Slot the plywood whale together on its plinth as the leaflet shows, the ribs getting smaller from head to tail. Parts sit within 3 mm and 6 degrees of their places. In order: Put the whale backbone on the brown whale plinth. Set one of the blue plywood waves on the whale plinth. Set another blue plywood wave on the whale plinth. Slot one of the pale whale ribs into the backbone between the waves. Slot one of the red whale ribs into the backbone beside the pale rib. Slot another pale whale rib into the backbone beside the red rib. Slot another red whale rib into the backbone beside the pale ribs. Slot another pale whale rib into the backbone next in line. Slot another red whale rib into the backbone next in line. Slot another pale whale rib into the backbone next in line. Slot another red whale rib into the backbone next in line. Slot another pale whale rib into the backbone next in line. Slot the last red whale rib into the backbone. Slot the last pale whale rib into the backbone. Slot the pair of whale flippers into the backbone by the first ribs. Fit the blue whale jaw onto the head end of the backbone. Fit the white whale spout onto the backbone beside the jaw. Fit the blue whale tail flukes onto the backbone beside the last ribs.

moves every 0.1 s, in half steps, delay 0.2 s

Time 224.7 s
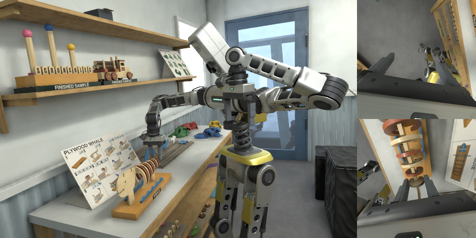C510 R461606553500600500405500532038e467539623 L548543450500600500458500591110e608521425

R501512498
hold
hold
hold
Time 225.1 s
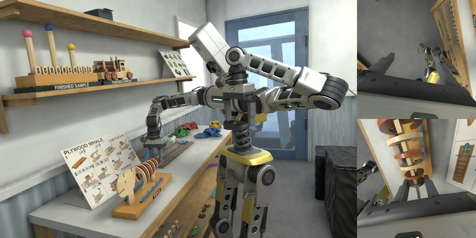C510 R461609553500600500405500532038e467540623 L549543450500600500458500591110e608521425

hold
R500500500
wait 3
R500500500500500500510
hold
hold
R498500499
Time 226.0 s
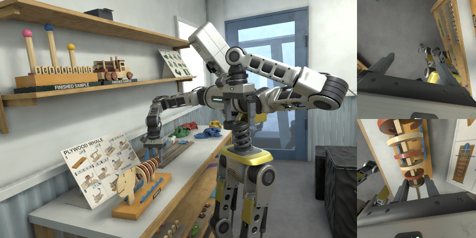C510 R461609553500600500405500532048e467540623 L548543450500600500458500591110e608521425

R498494499
R500480500
R502462501
R500440500
R498420506500500500478
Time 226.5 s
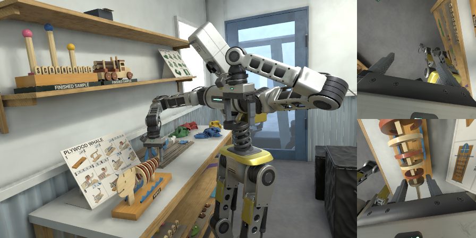C510 R461607552500600500405500532048e467540623 L548543450500600500458500591110e608521425

R496408520
R493416540
R488448563500502500500
R483482583
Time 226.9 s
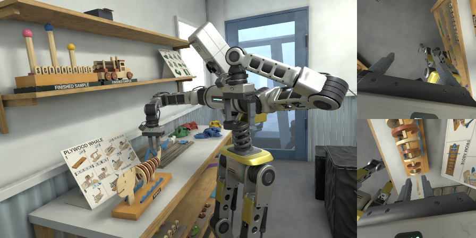C510 R460591554499600500405500532026e468533626 L548543450500600500458500591110e608521425

R480508594500502500500
R480524599501504498500
R480530601
R478530600502502501500
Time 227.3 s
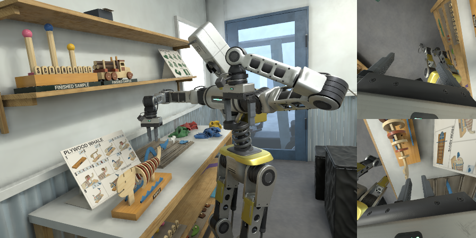C510 R457585571499600499406499534026e476532641 L548543450500600500458500591110e608521425

R478532600502502501500
R480532601500504500500
R480530601
R480530601502502501500
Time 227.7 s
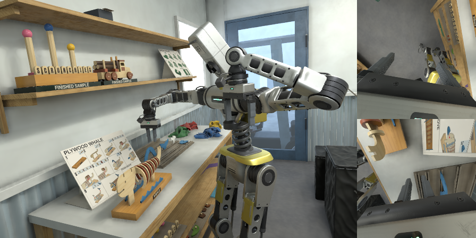C510 R452592593500600500406500535026e490533654 L548543450500600500458500591110e608521425

R478530600502502501500
R478532600500504500500
R480534601
R479532596502502501500
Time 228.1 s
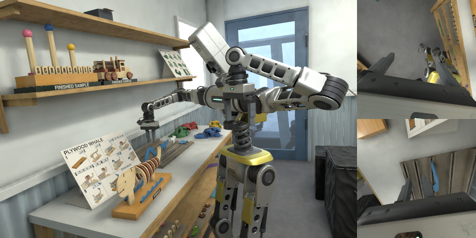C510 R447598615500600500407500537026e501532662 L548543450500600500458500591110e608521425

R480528586502502501500
R486526569
R491524547
R495518528
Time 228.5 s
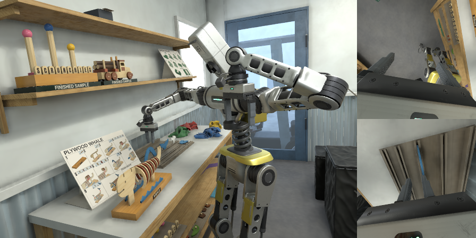C510 R443605635500600500408500539026e506531664 L548543450500600500458500591110e608521425

R497510509
R498502499500502500500
hold
hold
